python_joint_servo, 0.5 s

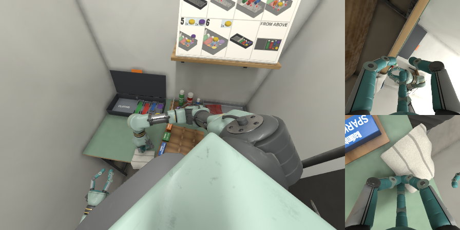R joints 41 28 -67 94 90 -102 20, 411 -109 827, -12 15 -98, 38 92 9, 0, tips 0 -11 142, 5 -1 144, -5 -2 144. L joints -1 19 -22 64 -48 55 -91, 439 111 812, 66 -75 0, 66 58 49, 33, tips 0 25 147, 21 -12 147, -22 -12 147. Torso joints 511. Base. Head -42 52. Camera 81 -50 1538, 46 -41 -79, -67 -74 0
right.servo_j([0.711, 0.493, -1.168, 1.639, 1.571, -1.786, 0.352])
right.gripper.move(0.000)
right.move_thumb(0.000, -0.011, 0.142)
right.move_index(0.005, -0.001, 0.144)
right.move_middle(-0.005, -0.002, 0.144)
left.servo_j([-0.012, 0.331, -0.387, 1.117, -0.840, 0.964, -1.583])
left.gripper.move(0.033)
left.move_thumb(0.000, 0.025, 0.147)
left.move_index(0.021, -0.012, 0.147)
left.move_middle(-0.022, -0.012, 0.147)
torso.move(0.511)
base.move(0.000, 0.000, 0.000)
head.move(-0.733, 0.908)

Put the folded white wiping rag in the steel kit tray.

right.servo_j([0.718, 0.503, -1.162, 1.633, 1.582, -1.786, 0.336])
right.move_thumb(0.000, -0.012, 0.147)
right.move_index(0.003, 0.002, 0.147)
right.move_middle(-0.003, 0.001, 0.146)
